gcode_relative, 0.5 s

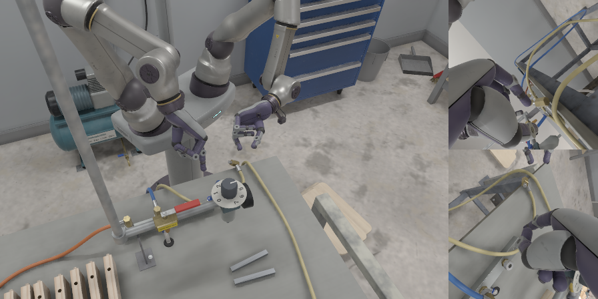R 416 -335 1047, 26 -60 -76, 46 77 -45, 0, tips 36 86 104, 29 124 133, 5 28 83, -11 24 77. L 436 -99 962, 61 -79 -7, 79 59 18, 9, tips 17 -29 137, 24 -73 138, 5 -36 98, -11 -31 88. Camera 891 -684 1754, -46 49 -74, 72 69 2

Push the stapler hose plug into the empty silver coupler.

T1 G91 G1 X3.0 Y29.5 Z-22.6 A10.9 B12.3 C-4.8 S0.0
T2 G91 G1 X-12.5 Y-16.1 Z-17.9 A-3.9 B-22.2 C-5.6 S8.5
